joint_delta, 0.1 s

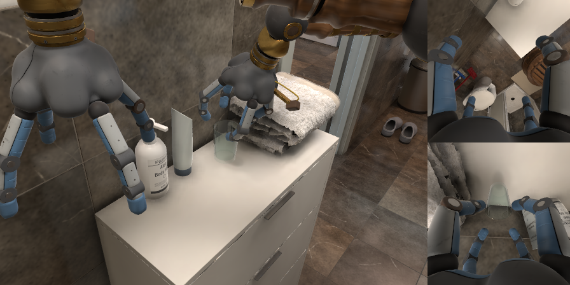R joints 41 79 -89 92 61 -74 1, 849 -194 122, 41 5 -91, 55 78 29, 85, tips 0 -52 179, 52 0 179, 0 52 179, -52 0 179. L joints -42 91 83 82 -90 -97 49, 785 210 249, 0 0 -100, 0 -100 0, 195, tips 0 110 179, 110 0 179, 0 -110 179, -110 0 179. Torso joints 265. Camera 401 393 565, 52 -63 -57, -75 -66 3

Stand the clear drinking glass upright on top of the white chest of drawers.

R500489482494487519504501t500501499i500500500m500500500r500500500
